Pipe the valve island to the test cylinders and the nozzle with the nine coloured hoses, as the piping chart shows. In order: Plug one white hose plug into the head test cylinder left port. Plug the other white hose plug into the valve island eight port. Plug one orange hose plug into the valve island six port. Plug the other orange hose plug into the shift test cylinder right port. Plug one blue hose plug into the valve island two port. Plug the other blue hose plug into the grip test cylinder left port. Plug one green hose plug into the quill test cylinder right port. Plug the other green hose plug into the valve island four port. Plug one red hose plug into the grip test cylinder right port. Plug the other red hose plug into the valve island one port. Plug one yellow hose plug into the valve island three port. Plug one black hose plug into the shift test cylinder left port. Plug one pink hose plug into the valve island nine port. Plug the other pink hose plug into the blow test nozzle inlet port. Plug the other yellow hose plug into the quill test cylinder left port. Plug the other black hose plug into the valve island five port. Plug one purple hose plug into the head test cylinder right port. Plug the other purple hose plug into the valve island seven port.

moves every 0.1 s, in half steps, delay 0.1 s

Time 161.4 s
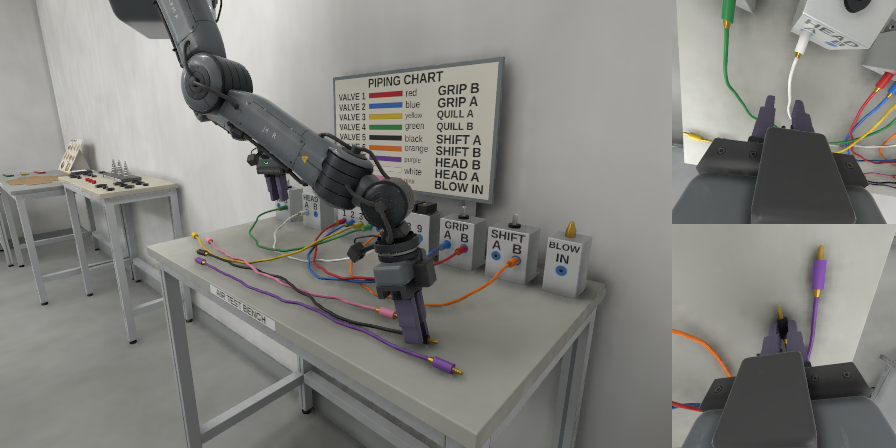C515 R529583388520597487446500416014e449485432 L457558541512599509581495441027e393488602

R505444505492478500500
R515436516488464499500
R532446537484456498500
R548462557484452498500
R553478564484454498500
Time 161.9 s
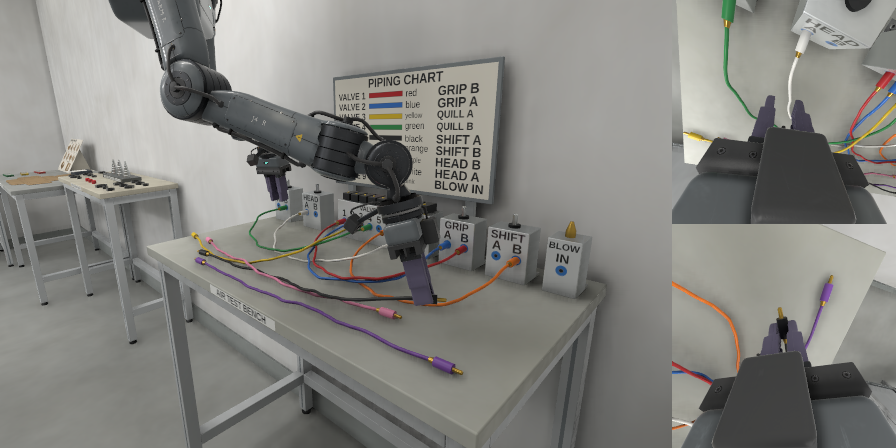C515 R534568394525595483472490404014e440488432 L456558541512599509581496441027e393488602

R550490559486460499500
R537496542490470500500
R525498526494482499500
R511498513496492499500
hold
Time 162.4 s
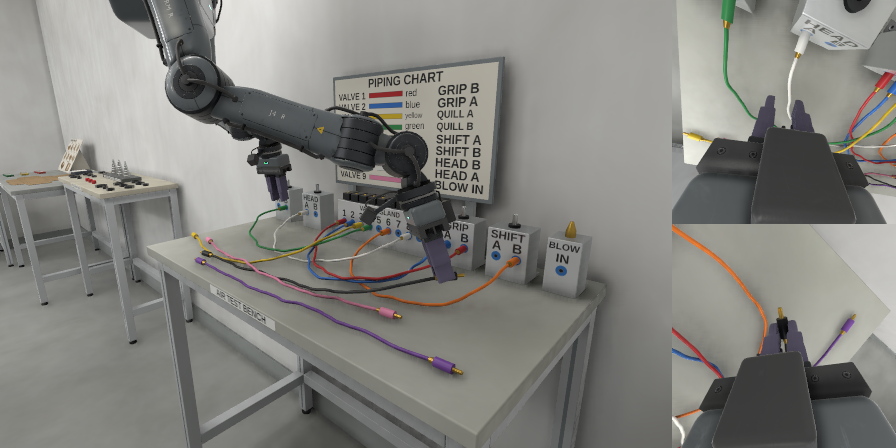C515 R544566406531593481500480402014e442486431 L457558541512599509581495441027e393488602

hold
hold
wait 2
Re498508501 L500498500e502504507
R500498500e494518501 Le507512512
Re492526500 Le509520513
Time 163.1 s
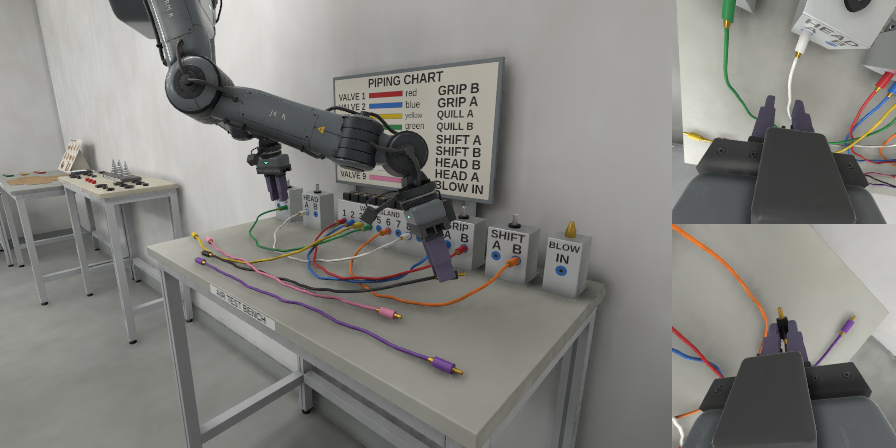C515 R544566406531593480500479402014e442487431 L457558541512599509581495441027e393488603

Re492532500 Le511526513
Re489536502 Le515530516
Re491538502 Le515532516
R500500500e493538502 L500500500e513530513
Re496534501 Le514528511
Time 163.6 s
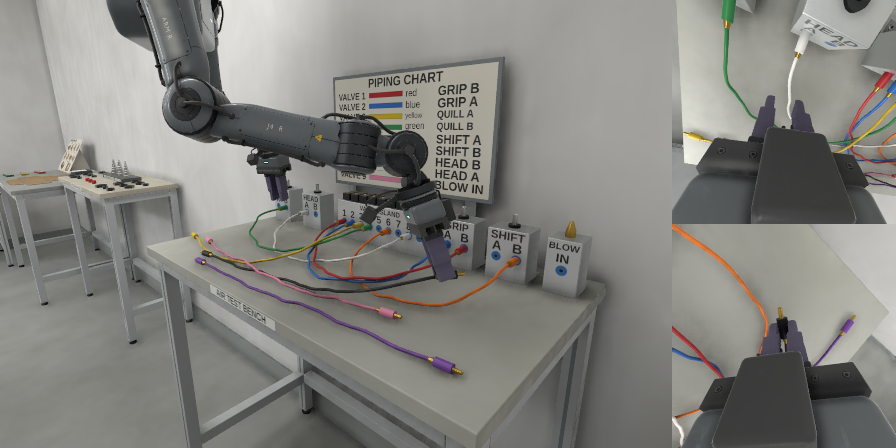C515 R544566406531593480500479402014e440496431 L457558541512599509581495441027e396495607

R500502500e498526501 Le510522509
Re498518501 L500502500e507516506
Le503508503
hold
hold
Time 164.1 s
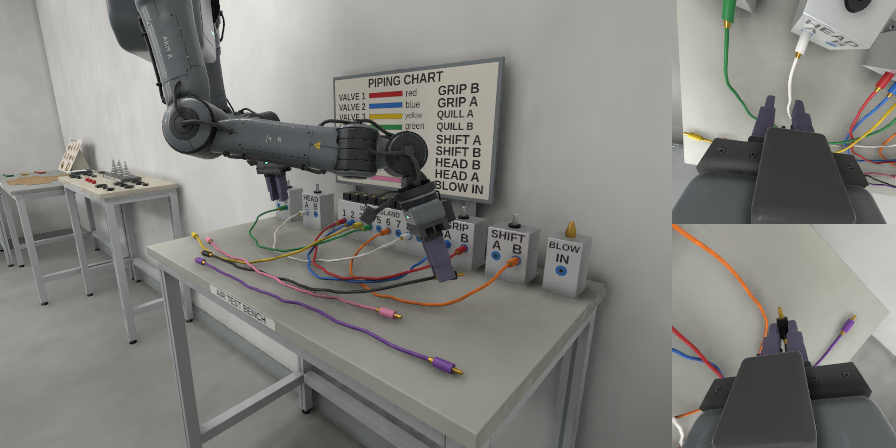C515 R544566406531593480500479402014e439503431 L457558541512599509581495441027e399501609

hold
hold
R510498511498492500500
R521498525494482499500
R535496543490470500500
R546494556486462499500
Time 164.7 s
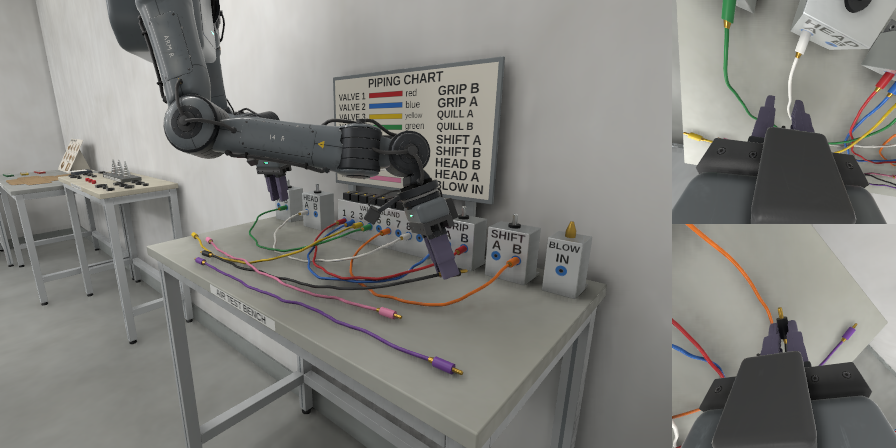C515 R547566410533592481510476403014e440502431 L457558541512599509581496441027e399500609

R556492567484456496500
R559494574484452498500
R559494574482450498500
R557494571482452498500
R549500561486458499500
